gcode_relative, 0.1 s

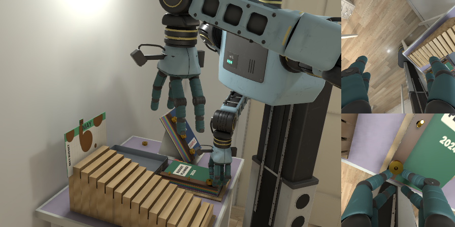R 82 -96 59, -1 0 -100, -27 -96 0, 13, tips 19 -16 132, 19 13 131, -19 13 131, -19 -13 131. L 414 220 443, 0 0 -100, 0 -100 0, 112, tips 19 66 131, 19 -66 131, -19 -66 131, -19 66 131. Base. Camera 681 778 663, -39 -86 -33, -92 40 6

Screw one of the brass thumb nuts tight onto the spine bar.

T1 G91 G1 X0.0 Y0.0 Z0.0 A-0.1 B-0.1 C-0.4 S0.0
T1 M100 (thumb) 0.3 -1.1 0.4
T1 M100 (index) 0.0 -1.2 -0.6
T1 M100 (middle) 0.0 -1.7 -0.6
T1 M100 (ring) 0.0 1.6 -0.9
